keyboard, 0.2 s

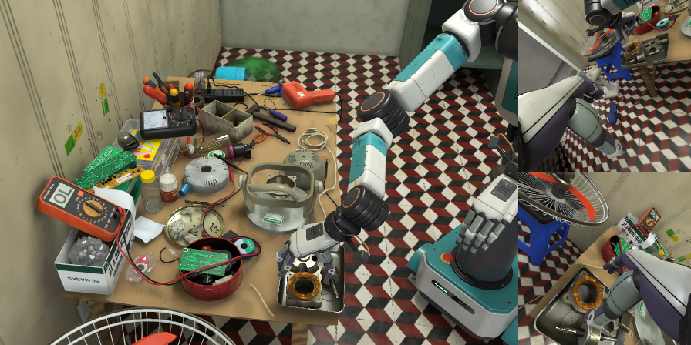R 104 885 713, 0 100 5, -100 0 5, 87, tips 16 -4 122, 24 98 121, 7 98 123, -9 30 76, -18 31 67. L 469 788 746, 1 100 1, 78 -2 62, 93, tips 15 10 122, 21 -103 119, 4 -105 123, -13 -106 119, -28 -102 98. Camera 976, 0 64 76, 100 0 0

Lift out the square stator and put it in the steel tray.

R> d12 r39 w7 x1 ring 0 0 1 little 0 0 -1
